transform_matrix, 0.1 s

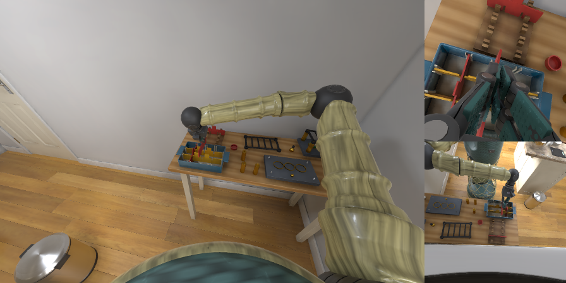R 737 -49 161, 50 -19 -85, -35 -94 1, 3. Camera 134 -13 648, 75 -11 -65, -15 -99 0
matrix: 0.796 -0.347 0.496 0.737 -0.290 -0.938 -0.191 -0.049 0.531 0.009 -0.847 0.161; gripper: 0.003

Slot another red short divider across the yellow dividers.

matrix: 0.794 -0.339 0.505 0.739 -0.282 -0.941 -0.189 -0.048 0.539 0.007 -0.843 0.141; gripper: 0.000
